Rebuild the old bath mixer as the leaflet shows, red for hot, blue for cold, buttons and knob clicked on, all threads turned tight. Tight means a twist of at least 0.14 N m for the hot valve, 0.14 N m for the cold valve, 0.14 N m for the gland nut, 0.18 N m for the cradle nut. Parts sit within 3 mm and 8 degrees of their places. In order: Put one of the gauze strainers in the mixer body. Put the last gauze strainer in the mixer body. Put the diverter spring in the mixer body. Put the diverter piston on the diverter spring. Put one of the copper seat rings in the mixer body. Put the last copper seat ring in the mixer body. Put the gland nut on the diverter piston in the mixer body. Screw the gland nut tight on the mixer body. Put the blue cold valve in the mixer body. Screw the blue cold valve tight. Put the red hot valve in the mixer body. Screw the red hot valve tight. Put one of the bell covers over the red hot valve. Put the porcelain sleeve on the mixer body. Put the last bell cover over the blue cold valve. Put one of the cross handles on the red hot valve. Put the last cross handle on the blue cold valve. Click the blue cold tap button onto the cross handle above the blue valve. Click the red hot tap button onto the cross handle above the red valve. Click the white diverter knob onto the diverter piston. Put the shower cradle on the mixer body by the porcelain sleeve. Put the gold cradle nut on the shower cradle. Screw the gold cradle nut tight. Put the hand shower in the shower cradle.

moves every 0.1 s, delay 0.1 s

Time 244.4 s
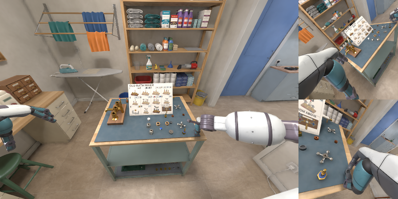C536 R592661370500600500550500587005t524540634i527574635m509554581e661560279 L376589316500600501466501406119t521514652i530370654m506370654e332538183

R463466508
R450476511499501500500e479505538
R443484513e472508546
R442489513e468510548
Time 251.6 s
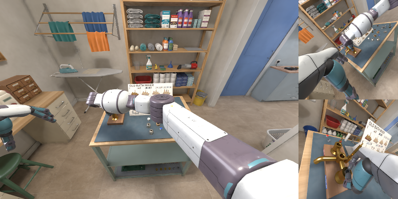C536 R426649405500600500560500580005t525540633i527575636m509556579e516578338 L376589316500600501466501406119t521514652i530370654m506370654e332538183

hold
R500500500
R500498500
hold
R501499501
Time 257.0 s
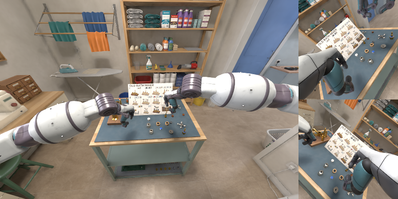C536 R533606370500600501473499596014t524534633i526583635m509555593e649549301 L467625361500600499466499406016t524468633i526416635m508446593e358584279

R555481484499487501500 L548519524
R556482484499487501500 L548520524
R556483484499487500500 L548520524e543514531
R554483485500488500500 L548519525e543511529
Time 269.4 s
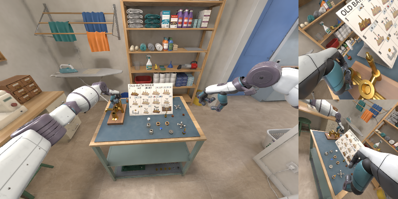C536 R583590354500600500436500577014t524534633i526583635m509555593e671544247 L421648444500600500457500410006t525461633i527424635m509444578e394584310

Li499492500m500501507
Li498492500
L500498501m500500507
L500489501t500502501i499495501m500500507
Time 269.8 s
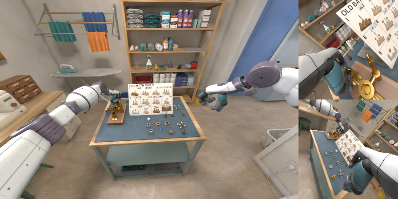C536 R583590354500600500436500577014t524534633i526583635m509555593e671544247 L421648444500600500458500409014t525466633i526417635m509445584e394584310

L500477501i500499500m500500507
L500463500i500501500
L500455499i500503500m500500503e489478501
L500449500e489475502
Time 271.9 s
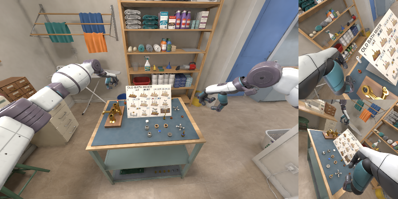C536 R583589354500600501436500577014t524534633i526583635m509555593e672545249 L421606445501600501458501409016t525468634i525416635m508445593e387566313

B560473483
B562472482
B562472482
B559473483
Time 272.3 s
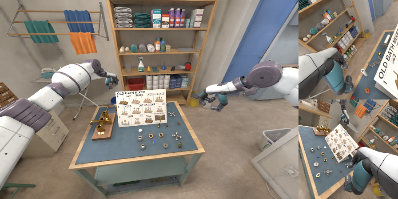C536 R583590354500600500436500577014t524535633i526583635m509555593e671544246 L421607444500600500458500409016t525468634i525416635m508445593e387566311

B554475484
B547478486
B538483489
B527488493
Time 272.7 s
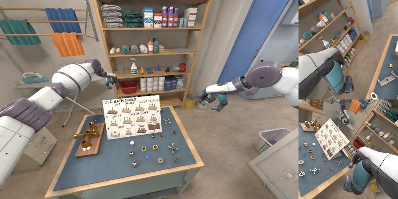C536 R583590353500600499436500577014t524535633i526583635m509555593e671544246 L421607444500600500458500409016t525468634i525416635m508445593e387566310

B515494496
hold
hold
hold
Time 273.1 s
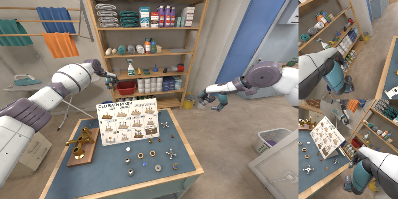C536 R583590354500600499436500577014t524535633i526583635m509555593e671544246 L421607444500600500458500409016t525468634i525416635m508445593e387566310

hold
hold
hold
hold
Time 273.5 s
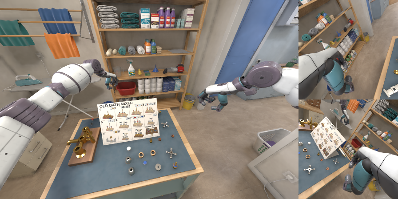C536 R583590354500600500436500577014t524534633i526583635m509555593e671544247 L421607444500600500458500409016t525468634i525416635m508445593e387566312

hold
hold
hold
L495506495500499500500
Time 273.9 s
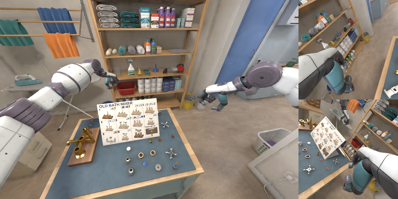C536 R583589354500600500436500577014t524534633i526583635m509555593e671544247 L421606444500600500458500409016t525468634i525416635m508445593e387566311

L489512489
L480519481500498500500
L474522476500497500500
L470526471500496500500
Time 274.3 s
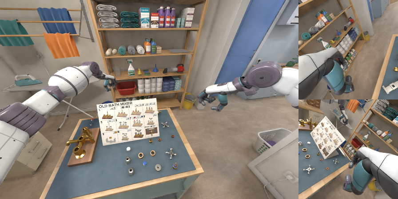C536 R583590354500600500436500577014t524535633i526583635m509555593e671544246 L418610441500600500459500409016t525468634i525416635m508445593e381569307

L470528469500496499500
L470530469500496499500e469514467
L469531470499496500500
L469530470499496500500
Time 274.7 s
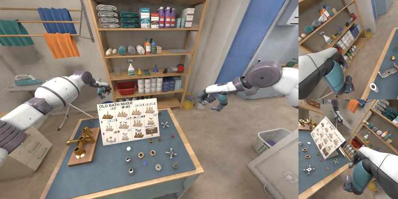C536 R583590354500600500436500577014t524534633i526583635m509555593e671544247 L405622428500600501465501406016t525468634i525416635m508445593e368576294

R500500500 L469531469500497499500
L469531468500496499500
L468529469500496500500
L469529469499496500500
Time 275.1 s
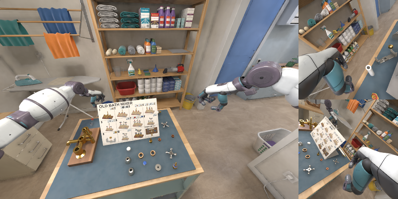C536 R583590354500600500436500577014t524535633i526583635m509555593e671544247 L392634416500600501470501405016t525468634i525416635m508445593e358581280

L470530469499496500500e481505468
L470531469500496500500e482504468
L470531470500497500500e484505469
L473531473500497500500e488506473
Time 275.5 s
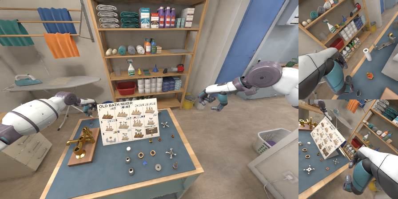C536 R583590354500600500436500577014t524534633i526583635m509555593e671544247 L380647403500600500475500403016t525468634i525416635m508445593e350584267

L478531478500497500500
L486527486
L492523492
L498517497
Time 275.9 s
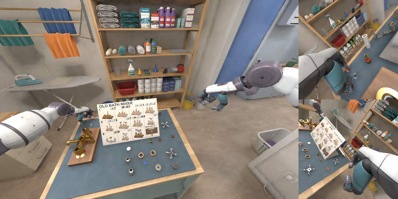C536 R583589354500600500436500577014t524534633i526583635m509555593e672544247 L371659394500600501479501402016t525468634i525416635m508445593e347586258

L500510500
L501504501
L500501500
hold
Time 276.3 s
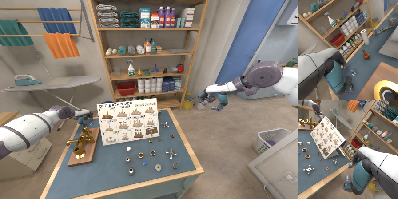C536 R583589354500600500436500577014t524534633i526583635m509555593e671544247 L370663394500600501479501402016t525468634i525416635m508445593e347588258

hold
hold
L506507504
L512514507
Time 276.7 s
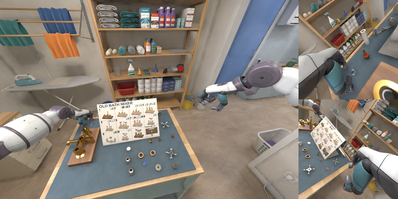C536 R583589354500600500436500577014t524534633i526583635m509555593e671544247 L370664394500600501479501402016t525468634i525416635m508445593e347588258

L511520506
L504520503
L501516500
L500511499
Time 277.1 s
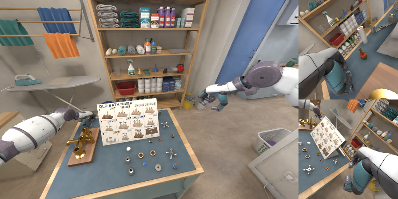C536 R583589354500600500436500577014t524535633i526583635m509555593e671544246 L373671396500600500479500402016t525468634i525416635m508445593e350592260

hold
L500503499
hold
hold
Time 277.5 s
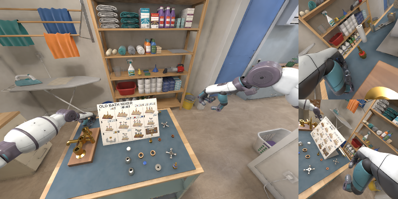C536 R583589354500600500436500577014t524534633i526583635m509555593e671544247 L373672396500600501479501402016t525468634i526416635m508445593e350593261

L500503500499500500500i500500501
Lt499500499
hold
L500501499t500499500
L500497499t500498500i500502500m500500499
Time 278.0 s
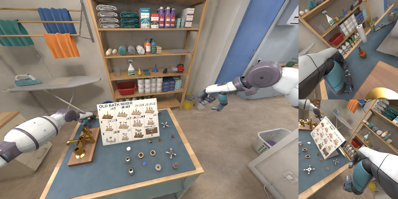C536 R583590354500600500436500577014t524534633i526583635m509555593e671544247 L373672396500600501479501402016t524468633i526417635m508445593e350593261

L500496499t501496499i501504499m500501496
Lt501495498i501505498
Lt501495499i501504499m500500496
L500499500t500502501i500499501m500500503
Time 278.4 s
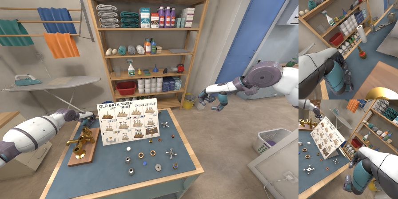C536 R583589354500600500436500577014t524535633i526583635m509555593e671544247 L374671395500600500479500402011t525464632i526420634m509446590e350593260

Lt500500502i500502502
Lt499499501i500503501
Lt499497500
Lt499496500i500505500
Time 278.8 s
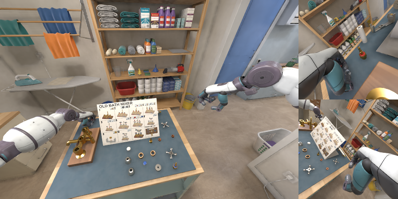C536 R583589354500600500436500577014t524534633i526583635m509555593e671544247 L374671395500600500479500402008t525463634i526422635m509446592e350592260

Lt500499499i500501499
Lt501497498i501503498m500500498
Lt501495497i501504497m500501496
hold
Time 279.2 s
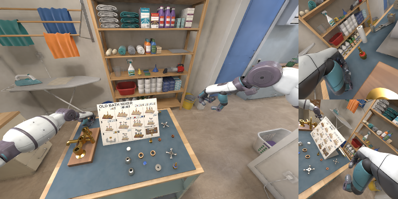C536 R583589354500600500436500577014t524534633i526583635m509555593e671544247 L373671395500600500479500402007t524462633i527424635m509446592e350592260

Li501505499m500500496
Lm500500496
Lm500500496
Lt500495499i500505498m500500496
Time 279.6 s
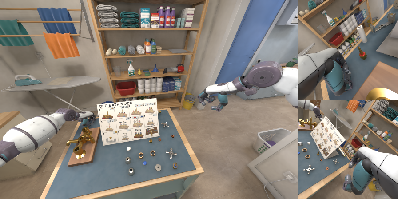C536 R583589354500600500436500577014t524535633i526583635m509555593e671544247 L374671395500600500479500402005t524461632i527424635m509447587e350592260

hold
L500500500t501495499m500500496
L500496500500499500500
L500491500500498500500
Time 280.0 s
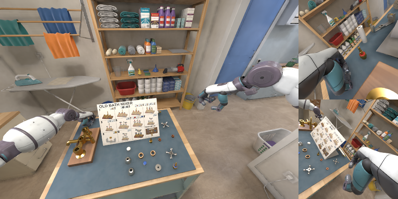C536 R583589354500600500436500577014t524534633i526583635m509555593e671544247 L374671395500600500479500402005t524461633i527425635m509447583e350592260

L500481500500496500500t501494498m500499498e494489498
L500473500500495500500
L500462499500492500500
L501457495500490500500m500498499
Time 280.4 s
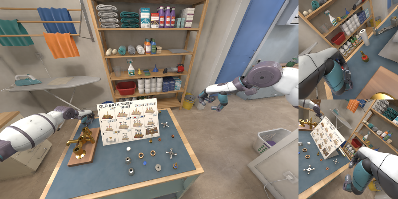C536 R583589354500600500436500577014t524535633i526583635m509555593e671544247 L373664395500600500484500401005t524461633i526424635m509446579e348589259

L503457486500486500500
L507463476500484500500
L509473468500482500500
L510482463499481500500
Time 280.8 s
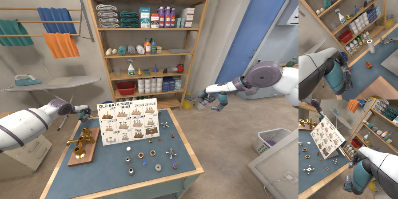C536 R583589354500600500436500577014t524534633i526583635m509555593e671544247 L375648390500600501502501400006t524461633i526424635m509444578e343583253

L511490459499481500500e489491475
L512491459499482500500
L512492458499482500500
L512494458499481500500
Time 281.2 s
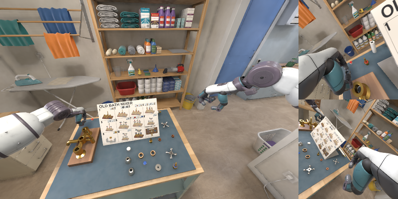C536 R583589354500600500436500577014t524535633i526583635m509555593e671544247 L379641374500600501528501404006t524461633i526424635m509444578e338580243

L511493458499481500500
L512493459499482500500
L511497461498483500500
L510501466498485500500e498498493
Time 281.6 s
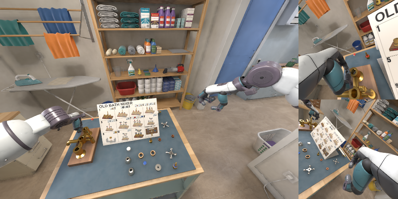C536 R583589354500600500436500577014t524535633i526583635m509555593e671544247 L383638357501600502552501415006t524461633i526424635m509444578e336578235

L507510476498490500500e499500497
L504517487498494500500
L502518494
L500510499
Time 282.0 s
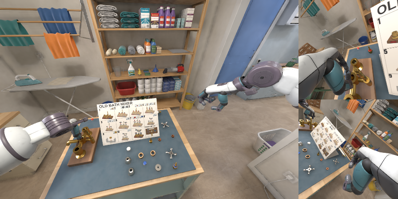C536 R583589354500600500436500577014t524534633i526583635m509555593e671544247 L386641347501600501565500424006t524461633i526424635m509444578e335578232

hold
hold
hold
hold
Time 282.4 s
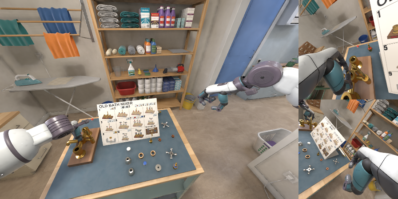C536 R583589354500600500436500577014t524535633i526583635m509555593e671544246 L387644346501600500566499424006t524461633i526424635m509444578e336579232

hold
L498505499
L497509498
L498509498
L499505500
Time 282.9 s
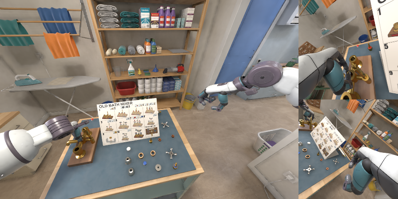C536 R583589354500600500436500577014t524535633i526583635m509555593e671544246 L386646346501600500566499424006t524461633i526424635m509444578e335579231

L500504500
L500505500
L501504500
L500503500
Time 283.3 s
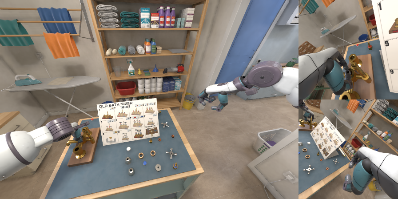C536 R583589354500600500436500577014t524535633i526583635m509555593e671544246 L386648346501600500566499424006t525461633i526424635m509444578e336580231

L500503500
hold
hold
L500500500
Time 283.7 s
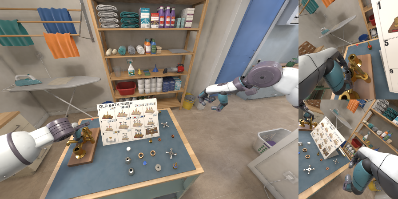C536 R583589354500600500436500577014t524534633i526583635m509555593e671544247 L386648346501600500565499424006t525461633i527424635m509444578e336580231

L500498500
hold
L501500501
L501501500
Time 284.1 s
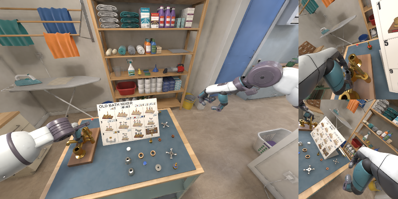C536 R583589353500600500436500577014t524534633i526583635m509555593e671544246 L386648346501600500566499424006t525461633i526424635m509444578e336580231

L501503500
hold
hold
hold
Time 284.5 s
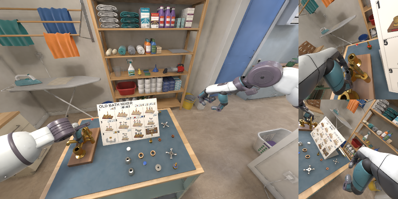C536 R583589354500600500436500577014t524534633i526583635m509555593e671544247 L386649346501600500566499424006t525461633i526424635m509444578e336581232

L500500500500499501500t500496498i501504498
L500500500500498501500t500499500i500501500
L501500500500498500500t500501500i500499500
L500500500500498500500
